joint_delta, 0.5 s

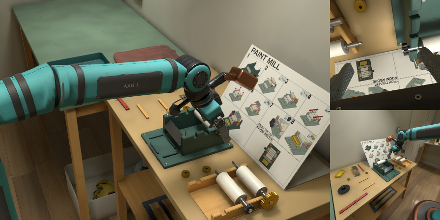R joints -18 -6 106 -3 55 7, 659 189 138, 41 9 -91, -21 98 0, 110. Camera 280 -737 844, 20 81 -55, 97 -23 1

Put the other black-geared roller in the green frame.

R661453562583484305500
